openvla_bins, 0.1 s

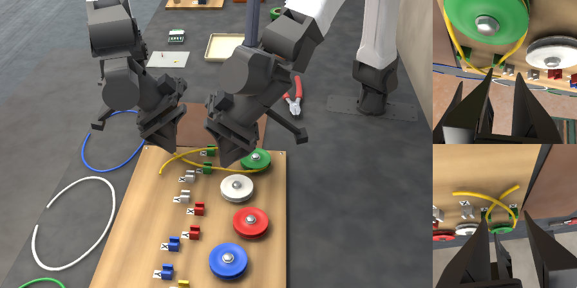R -90 -7 827, 63 57 53, -4 -65 76, 48. L 19 25 789, -61 60 52, -2 65 -76, 31. Camera 588, -5 -76 -65

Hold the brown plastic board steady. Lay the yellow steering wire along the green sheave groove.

121 122 123 128 129 126 165 135 121 121 127 130 130 106
